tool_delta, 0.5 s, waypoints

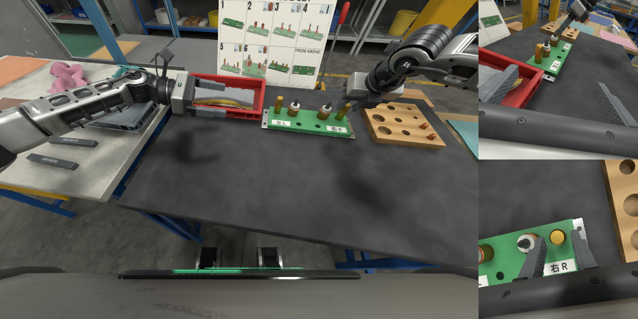R 333 306 414, 8 88 46, 98 0 -18, 36. L -51 266 392, 98 21 7, 7 0 -100, 110. Base. Head 0 55. Camera 1204, 0 82 57, 100 0 0

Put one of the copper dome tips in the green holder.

R512500478500499500500 L500501499 B500500500
